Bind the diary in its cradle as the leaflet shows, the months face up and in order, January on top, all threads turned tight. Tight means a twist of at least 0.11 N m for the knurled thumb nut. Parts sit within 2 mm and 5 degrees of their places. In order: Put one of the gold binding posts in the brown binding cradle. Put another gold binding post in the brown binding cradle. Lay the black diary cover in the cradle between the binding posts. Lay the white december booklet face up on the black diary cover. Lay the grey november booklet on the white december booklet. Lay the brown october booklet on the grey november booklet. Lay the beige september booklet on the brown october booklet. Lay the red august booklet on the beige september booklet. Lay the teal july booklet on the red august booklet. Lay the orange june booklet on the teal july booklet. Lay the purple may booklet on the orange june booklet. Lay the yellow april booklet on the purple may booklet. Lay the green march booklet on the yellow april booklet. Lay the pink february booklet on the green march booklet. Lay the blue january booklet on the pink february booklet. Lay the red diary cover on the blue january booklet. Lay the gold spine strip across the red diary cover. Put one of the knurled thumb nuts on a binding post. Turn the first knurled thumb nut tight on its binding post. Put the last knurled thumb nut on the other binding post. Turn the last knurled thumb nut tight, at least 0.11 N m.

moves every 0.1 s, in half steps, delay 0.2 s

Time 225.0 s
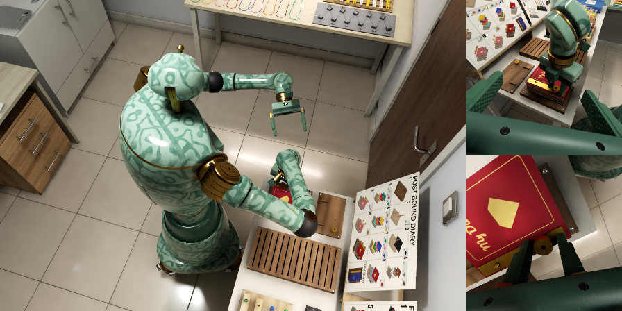C559 R547861429500600500410500544035e552791359 L552813464515540410402520493110e472799521

R500500500502402500500
R500498500500440500500
R500498498500478500500
hold
R498500500
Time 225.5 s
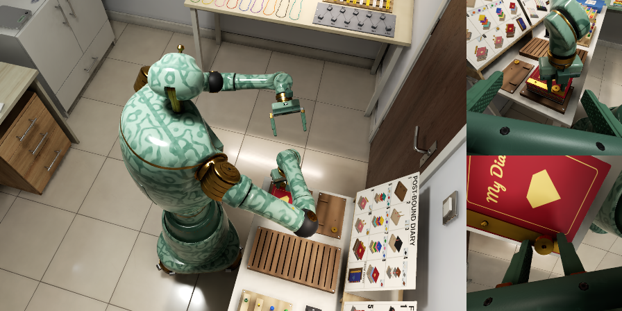C559 R547862429500600500405500470035e552790359 L551813464515540410402521493110e472799521

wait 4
R498500500
hold
hold
hold
R500500500500546500465
R502500500500592500500
R500500500498608500500
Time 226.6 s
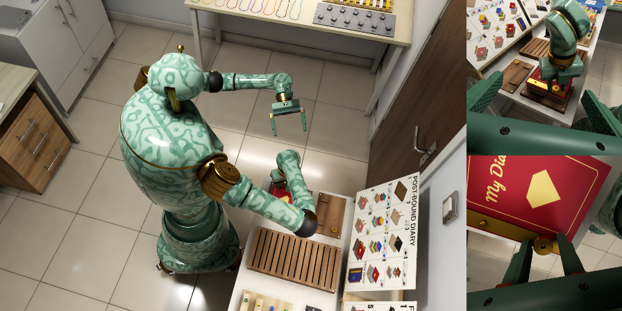C559 R547862429500600500404500474030e552791359 L551813464515540410402520493110e472799521

R500500500498610500500
R500500500498612500500
R498500500498610500500
R498498500499610498500
R498498500499610498500
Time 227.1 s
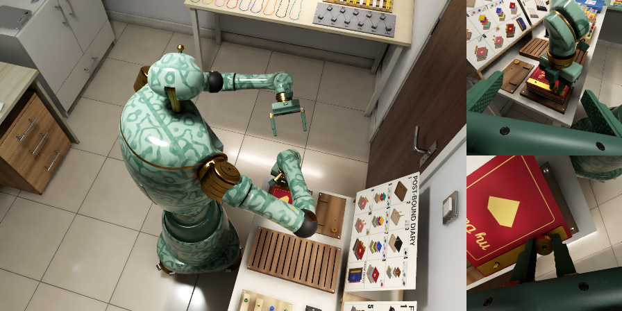C559 R547862429499600500427500569023e552791359 L551813464515540410402521493110e472799521

R500498500500610500500
R500498500500610500500
R500498500498610500500
R498498500498610500500
R498498500498610500500
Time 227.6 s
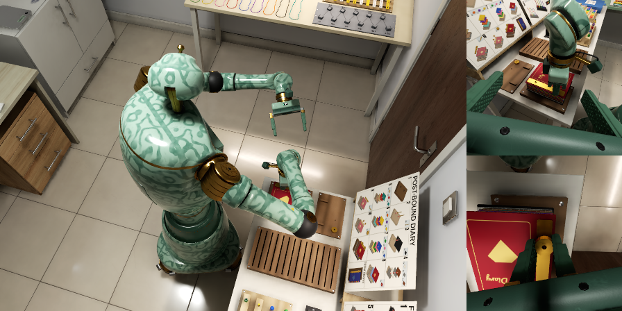C559 R547862429500600501512499599022e551791358 L552813464515540410402520493110e472799521

R498498500498606500500
R498498500500590502500
R498498500500574502500
R498498500500566502500
R498498500500562500500
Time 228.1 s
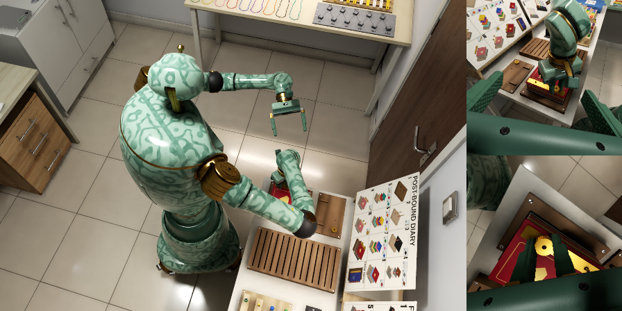C559 R547862429500600500589499546022e551792358 L552813464515540410402520493110e472799521

R498498500500546500500
R498498500500498500500
hold
hold
hold
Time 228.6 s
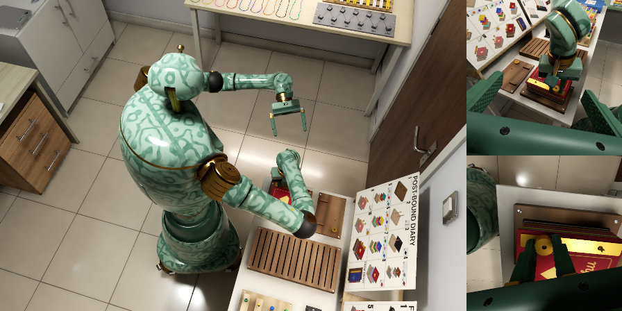C559 R547862429501600501600499509022e551792358 L552813464515540410402520493110e472799521

hold
R500498500500500500516
hold
hold
hold
hold
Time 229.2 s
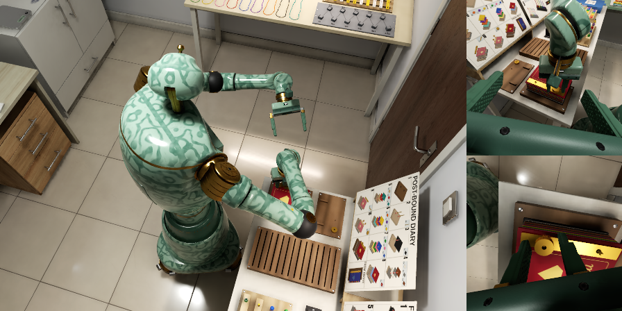C559 R547862429501600501599499512038e551792358 L552813464515540410402520493110e472799521

R498494500
R500486498500498500500
R506480493500494500500
R513476489500490500500
R523480481500480500500
R534486471500472500500
R541492464500468502500
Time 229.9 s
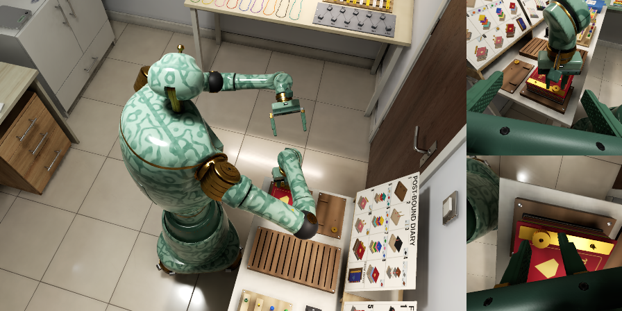C559 R548858428501600501599499517038e552789357 L551813464515540410402521493110e472799521

R544498461500464502500
R546500460500462500500
R546500460500462500500
R546498460500464500500
R546498461500464500500
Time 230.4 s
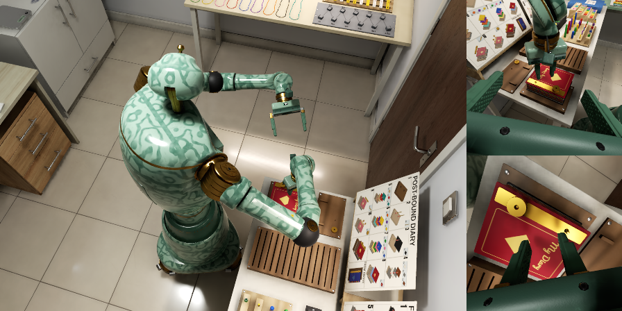C559 R561856417500600500587500549038e550784347 L552813464515540410402521493110e472799521

R546500461500462500500
R546502460500462500500
R545504459500462500500
R544510461500462498500
R546516460500464498500
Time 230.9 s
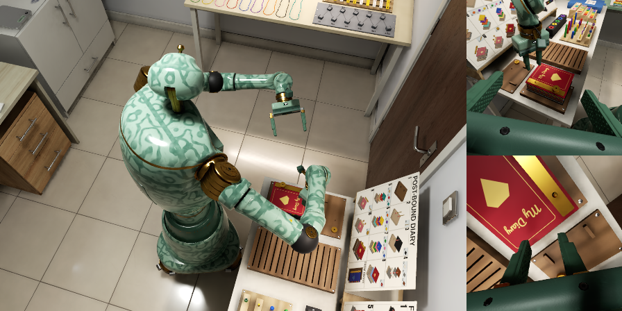C559 R572856408499600500567501574038e548781343 L552813464515540410402521493110e472799521

R546518460500464500500
R544522461500462500500
R544524461502462499500
R546522461502462499500
R546522460500462500500
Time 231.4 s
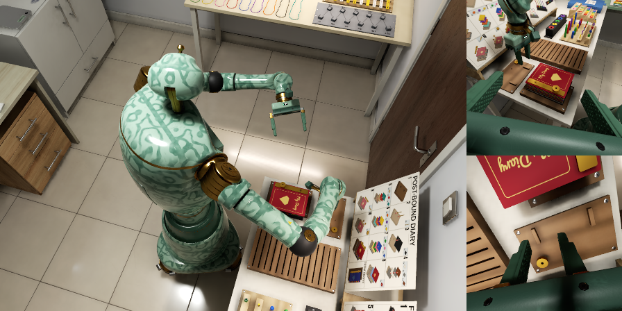C559 R585861397499600500538501593038e547781341 L552813464515540410402521493110e472799521

R542522463500466500500
R539520466500468498500
R528514476500476498500
R518510484500484498500
R511506490499490498500
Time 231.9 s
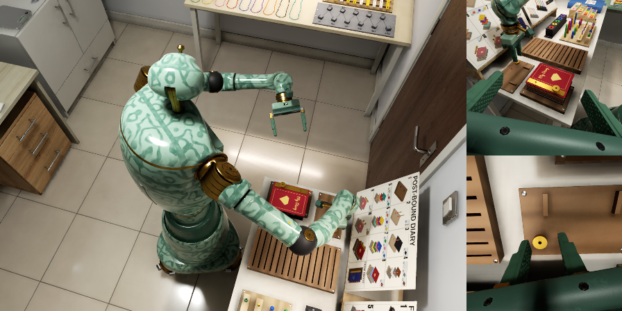C559 R597867387499600500505500600038e547784342 L552813464515540410402520493110e472799521

hold
R500498500500500500500
hold
hold
R498506500
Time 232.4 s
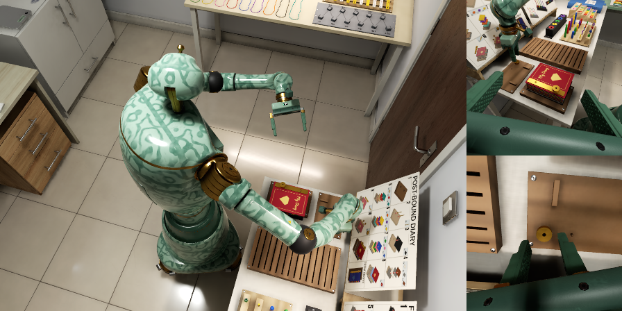C559 R600869384499600500497500600038e547785344 L552813464515540410402521493110e472799521

R500512500
R500522500
R500528500
R498528500
R500526500
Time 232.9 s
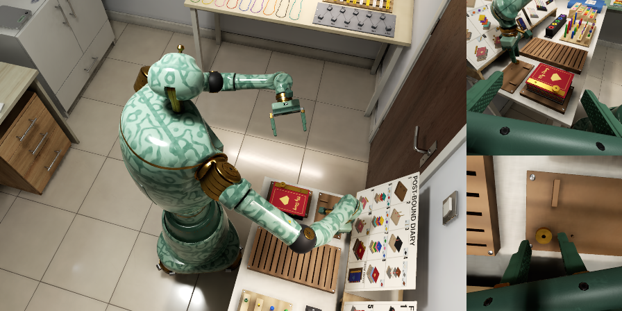C559 R600872384499600500497500600038e547786345 L552813464515540410402521493110e472799521

R500520500
R498512500
R498506500500500500500
hold
hold
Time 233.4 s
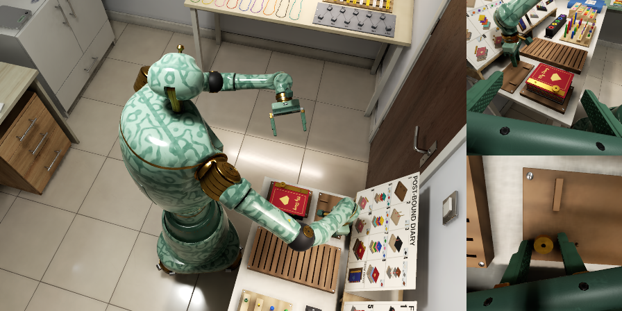C559 R600878384500600500497500600038e547790347 L551813464515540410402521493110e472799521

R500500500500500500462
hold
hold
hold
R498498500
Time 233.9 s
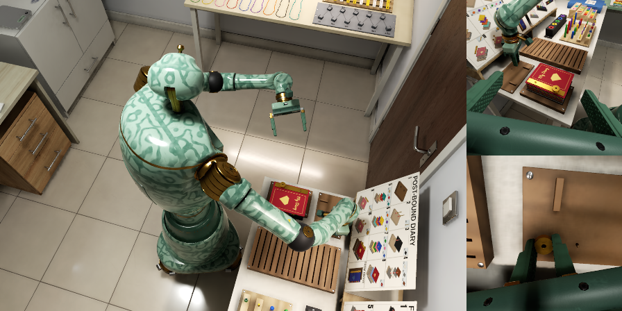C559 R600878384501600500497500600022e547790347 L551813464515540410402521493110e472799521

R498492501
R495482503500496502500
R492472508500488500500
R486466515500480500500
R482462516500472500500
R477462521501466502500
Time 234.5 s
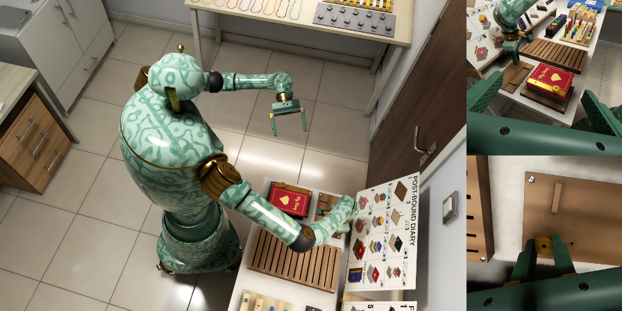C559 R598873386501600500489500599022e547787345 L552813464515540410402520493110e472799521

R476462523501464502500
R475464527500462500500
R473464527500462500500
R474466525500462502500
R471470526501462502500
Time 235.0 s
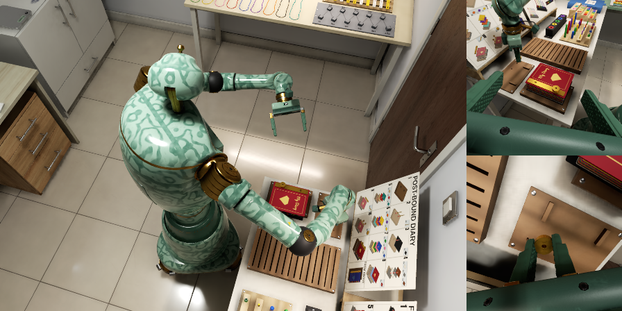C559 R593864392501600500459501591022e547783342 L552813464515540410402520493110e472799521

R468474530502462500500
R466482533500462500500e505492503
R465492535500462502500
R462496538500460502500
R460498538500462500500
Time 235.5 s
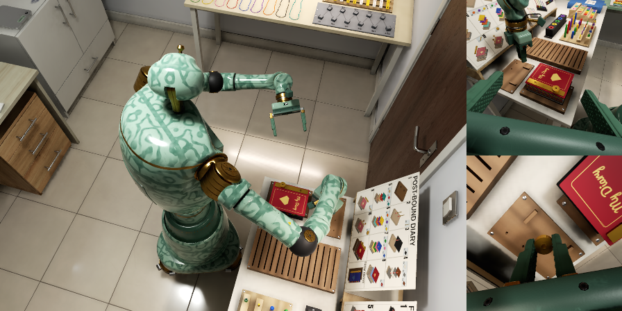C559 R584857400500600500429500570022e547781341 L551813464515540410402520493110e472799521

R458498539500462500500
R458498539502462500500
R460498538502462500500
R460500538500462502500
R466502533500466502500
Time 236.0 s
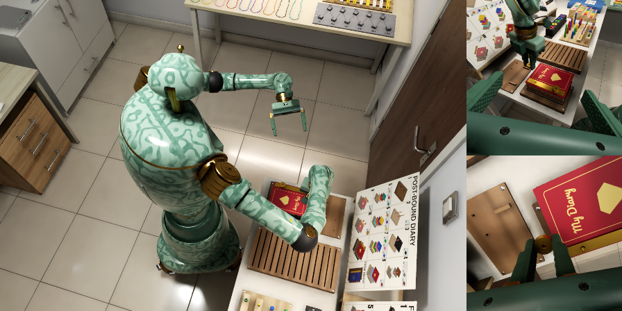C559 R573857411500600500407500537022e549784345 L552813464515540410402520493110e472799521

R471504528500470500500
R479506520500478500500
R487504513500486500500
hold
R498500501502498500500
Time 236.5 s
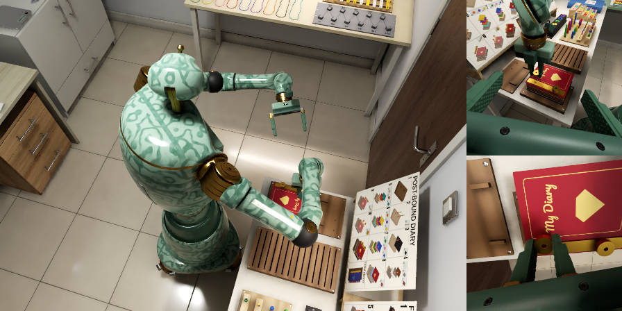C559 R566858418500600500401500513022e550787350 L552813464515540410402520493110e472799521

hold
R498498500500500500500
hold
hold
hold
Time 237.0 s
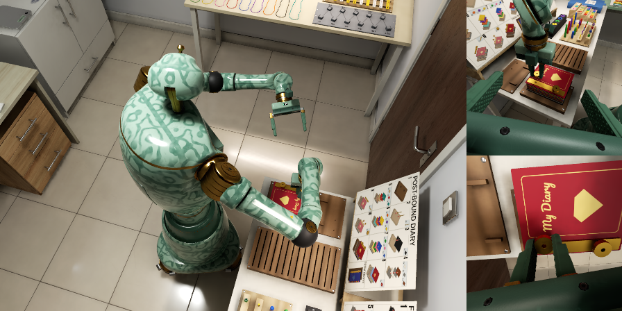C559 R566858419500600500401500512022e550787350 L552813464515540410402520493110e472799521

R500500502
R501500504
R501500506
R500500508
R500500510
R500500510
R500500510
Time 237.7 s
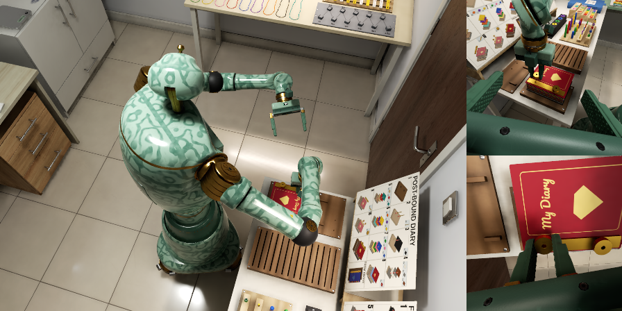C559 R566858420500600500401500512022e550788351 L552813464515540410402520493110e472799521

R500500510
R500500510
R500500510
R501504506
R501506502
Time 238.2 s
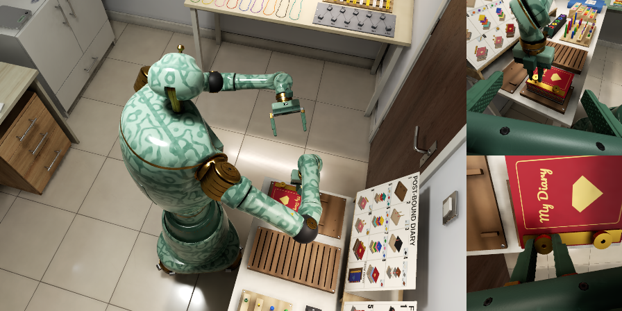C559 R566859423500600500401500512022e551789354 L552813464515540410402521493110e472799521

R500508502
R498510501
R498508500
R498498500
hold
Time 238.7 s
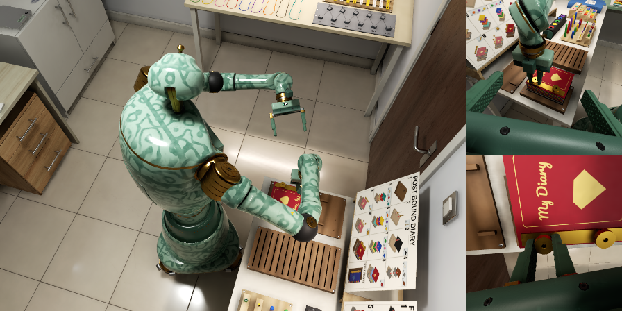C559 R566861424500600500401500512022e551790355 L551813464515540410402521493110e472799521

hold
hold
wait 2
R500498498500542500500
R500498498500586500500
R500498498498602500500
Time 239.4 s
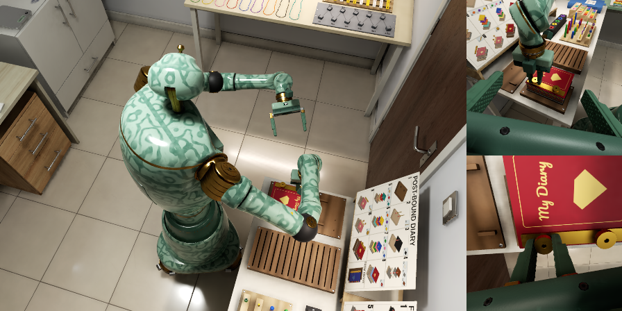C559 R566861424500600500401500516022e551790355 L552813464515540410402520493110e472799521

R500498498498602500500
R500498498498602500500
R500498498498602500500
R500498498498604500500
R499498498498604500500
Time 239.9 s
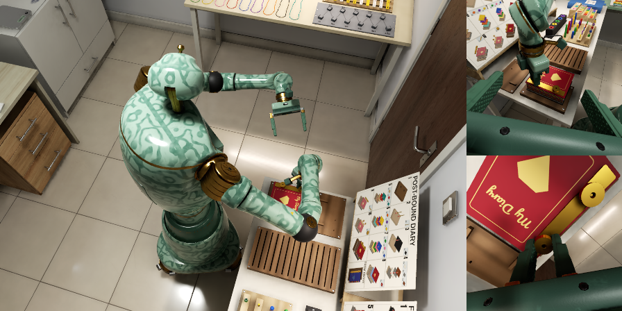C559 R567861424500600500455500589022e551790355 L552813464515540410402520493110e472799521

R499498498498604500500
R499498498498602500500
R499498498498602500500
R499498498498604500500
R499498498498602500500
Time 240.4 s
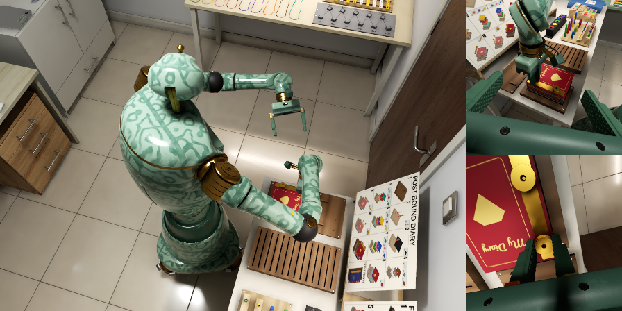C559 R567861423500600500549500587022e551789354 L552813464515540410402520493110e472799521

R499498498498602500500
R499498498498602500500
R499498498498604500500
R498498500500604500500
R498498500500602500500
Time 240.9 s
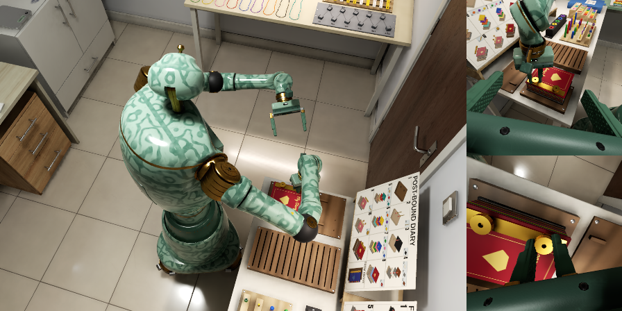C559 R566861423500600500600500510022e551789354 L552813464515540410402520493110e472799521

R498498500498602501500
R498498500498602501500
R498498500498604500500
R498498500498604500500
R498498500498602500500
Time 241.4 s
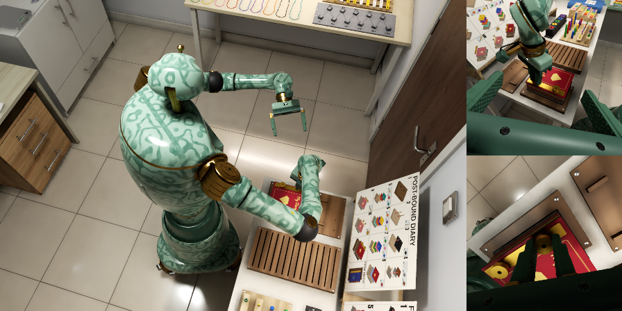C559 R566861423499600500572500430022e551789354 L552813464515540410402520493110e472799521

R500498500498602500500
R500498500498604500500
R500498500498604500500
R500500500499602498500
R500500500499594498500
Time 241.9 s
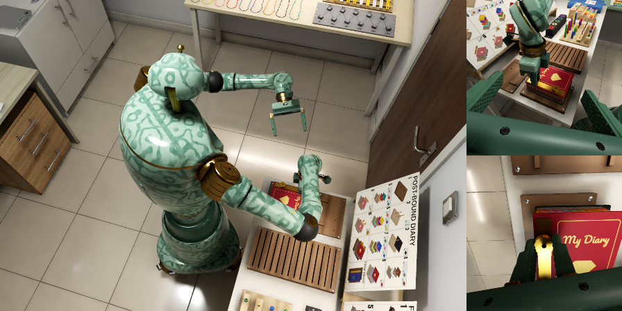C559 R566861424499600500483500402022e551789355 L552813464515540410402520493110e472799521

R500498498498560500500
hold
hold
hold
R499500498500456500513
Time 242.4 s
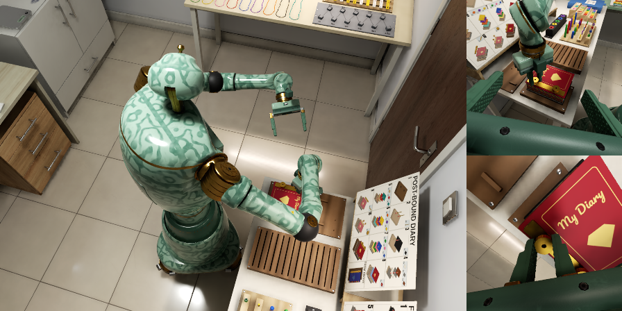C559 R566861424499600501426500432022e551788355 L552813464515540410402520493110e472799521

R499500498500412500500
R499498498500396498500
R498498500500396500500
R498500500500396500500
R498500500502394500500
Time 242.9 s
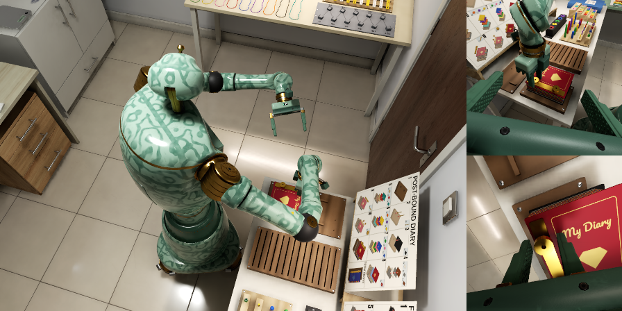C559 R566861423500600501470501405035e551789354 L552813464515540410402520493110e472799521

R499498498502394500500
R500498498500394500500
R500500498500394500500
R500500500500396500500
R502498500502396500500
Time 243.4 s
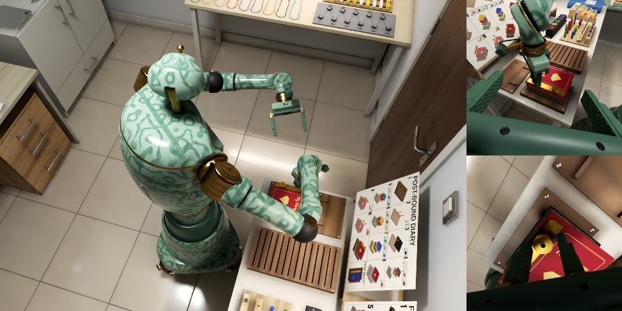C559 R566861423500600500563500423035e551789354 L551813464515540410402521493110e472799521

R502498500502396500500
R500500498500396500500
R500500500500396500500
R500498500502396500500
R500498500502396500500
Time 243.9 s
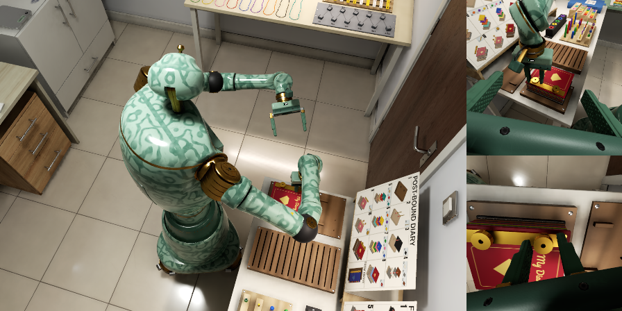C559 R566861423500600500598500520035e551789354 L552813464515540410402520493110e472799521

R500500500502394499500
R500500502502394499500
R500498502500394500500
R500498500500396500500
R500500500502396500500
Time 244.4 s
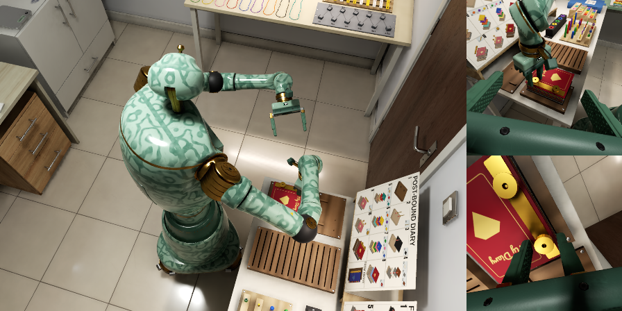C559 R567861423500600501546500589035e550790354 L552813464515540410402520493110e472799521

R498500501502396500500
R498500501502394500500
R500498502502394500500
R500498500500396500500
R498498500500396498500e502494500
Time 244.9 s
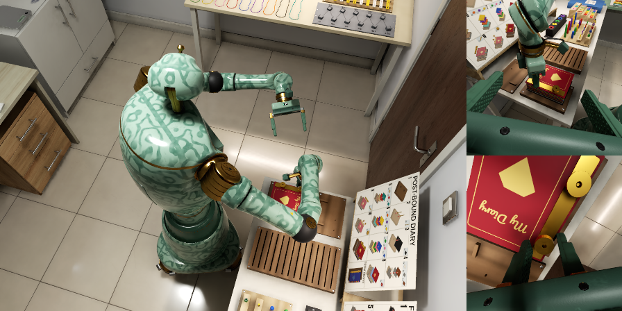C559 R567861423499600500451500587035e550790355 L552813464515540410402520493110e472799521

R498500500502396500500
R498500500502402500500
R498500500502438500500
hold
hold
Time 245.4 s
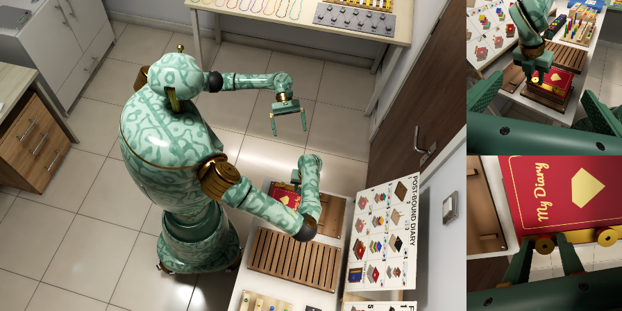C559 R566861424500600500400500509035e550790355 L551813464515540410402521493110e472799521

hold
R498498500498544500465
R498498500498588500500
R500500502500604500500
R500500500500604500500
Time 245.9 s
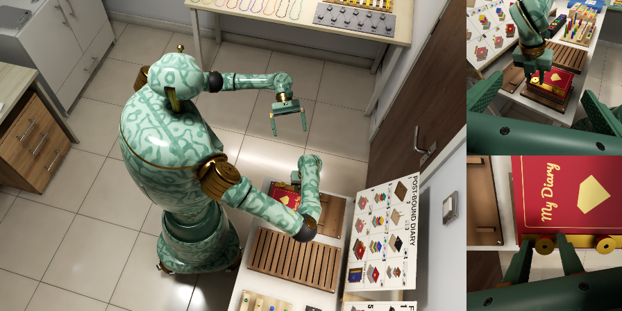C559 R566861423500600500401500512033e550790355 L552813464515540410402520493110e472799521

R500500500498606500500
R500500500498606500500
R500500498498606500500
R499500498500604500500
R499500498498604500500
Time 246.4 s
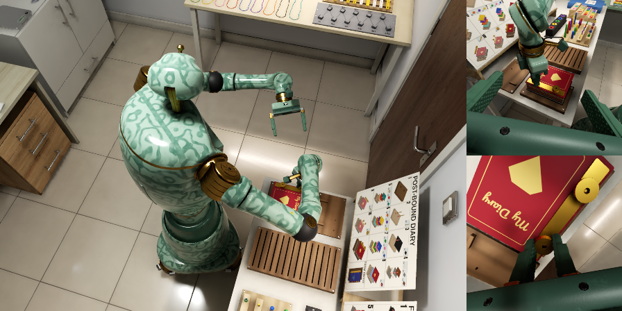C559 R566861424500600500456500590023e551790355 L551813464515540410402521493110e472799521

R499500498498604500500
R499500498498606500500
R499500498498608500500
R499500498498604501500
R499500498498604501500
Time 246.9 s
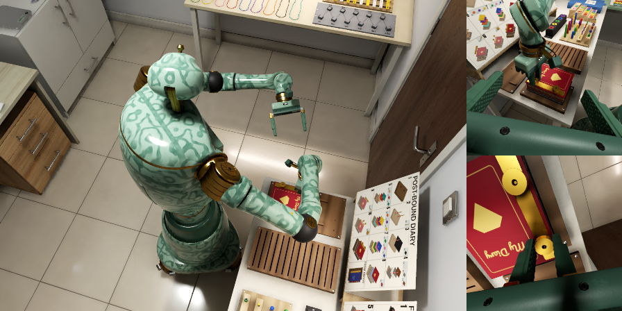C559 R566861423500600501551499586023e551789354 L551813464515540410402521493110e472799521

R498500500498606501500
R496500499498606500500
R496500499498606500500
R498500500500606502500
R498500500500604502500
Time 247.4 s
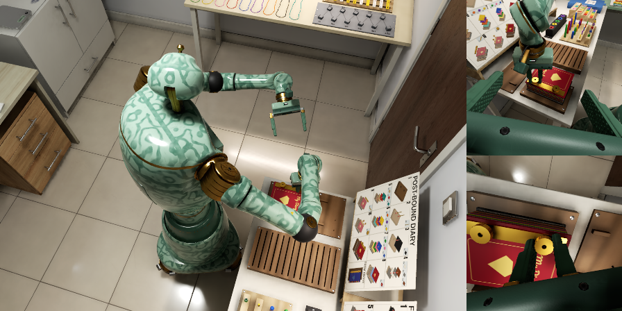C559 R566861423501600500600499504023e551789354 L552813464515540410402520493110e472799521

R498500500500606500500
R498500500500604500500
R498500500500606502500
R498500500498604501500
R498500501498604500500
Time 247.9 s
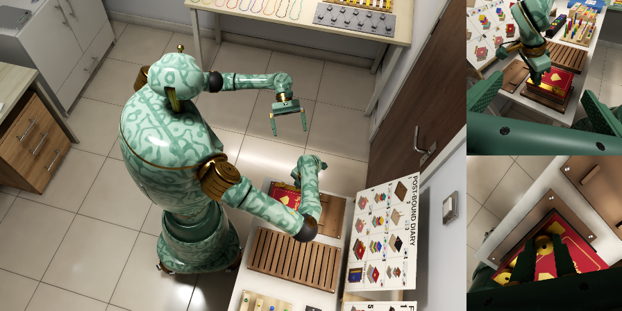C559 R566861423500600501558500419023e551789354 L551813464515540410402520493110e472799521

R498500500498606500500
R500500500500606500500
R500500500500606500500
R500500500498598500500
R498500500498562500500
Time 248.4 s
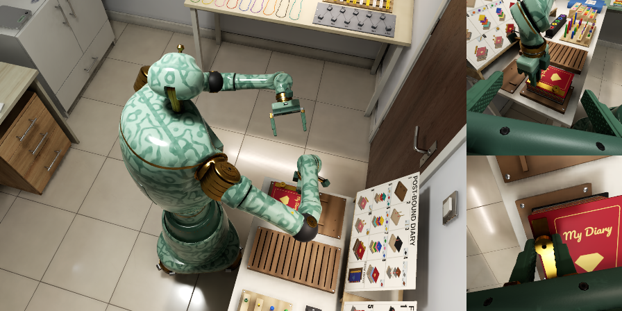C559 R566861424500600501464501407023e551789354 L552813464515540410402521493110e472799521

hold
hold
R498500500500500502500
hold
hold
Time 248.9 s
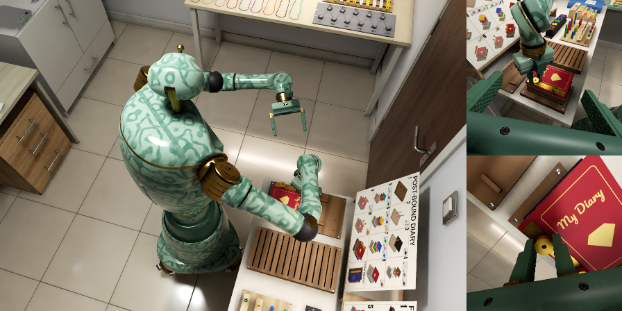C559 R566861424501600500425501434023e551789355 L552813464515540410402520493110e472799521

R499500498500456500512
R499500498500412500500
R498498500500396500500
R500498500502396500500
R500498500502394500500
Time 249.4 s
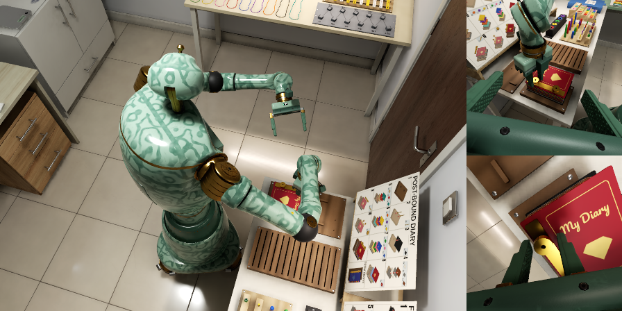C559 R566861423500600500459500409035e551789355 L551813464515540410402521493110e472799521

R500500498500394500500
R500500498500394500500
R500498500500394500500
R498498500500396500500
R498500500500394500500
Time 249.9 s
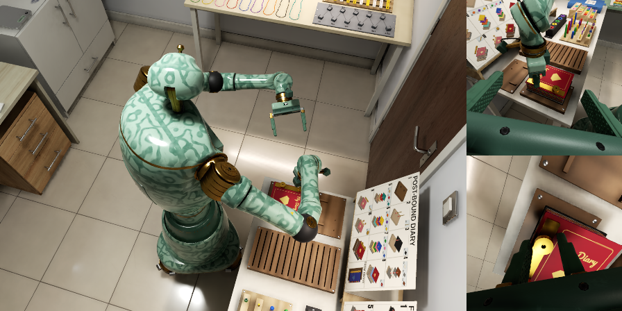C559 R566861423500600500546500411035e551789354 L551813464515540410402521493110e472799521

R500500500502394500500
R500498500502396500500
R500500498500396500500
R500500498500394500500
R500500500500394500500
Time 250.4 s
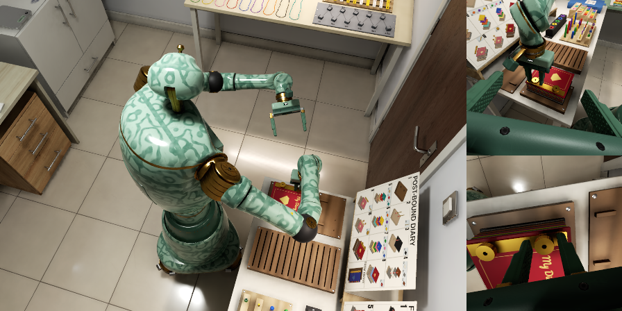C559 R566861423500600501600500499035e550790354 L552813464515540410402520493110e472799521

R500498500502394500500
R500498500502394500500
R500498500500394500500
R500500502500396498500
R500500502502394500500
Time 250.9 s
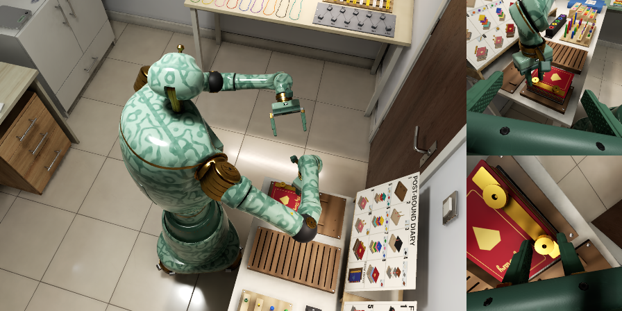C559 R566861423499600500563500578035e550790354 L552813464515540410402521493110e472799521

R500500500502396500500e504494499
R500498500502396500500
R500498500502394500500
R498498501502394500500
R498500500500396500500
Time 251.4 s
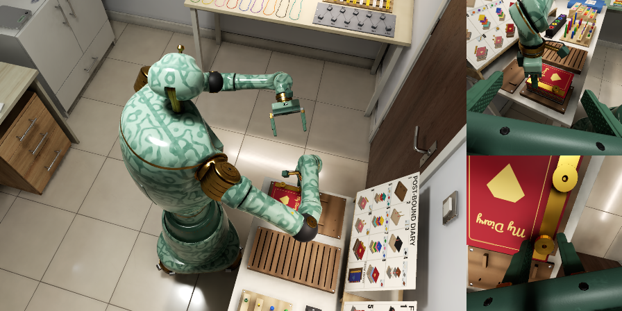C559 R566861423500600500469500595035e551789355 L551813464515540410402520493110e472800521

R498500500500394498500
R498498500502394500500
R498498500502402500500
R500500500502438500500
R500500500500478500500
